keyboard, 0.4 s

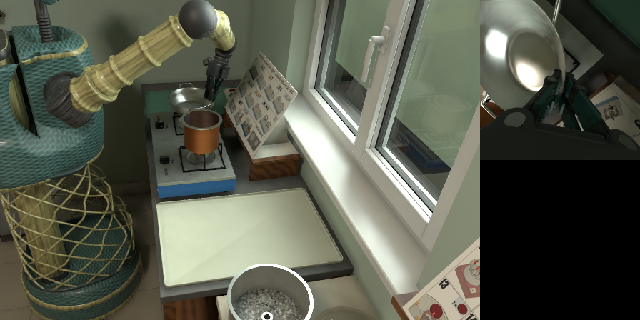R -84 811 1643, -26 94 -23, 76 35 56, 7. Base. Camera 1006, 3 57 82, 100 -5 0

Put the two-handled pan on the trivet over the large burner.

> a1 f1 l1 z25
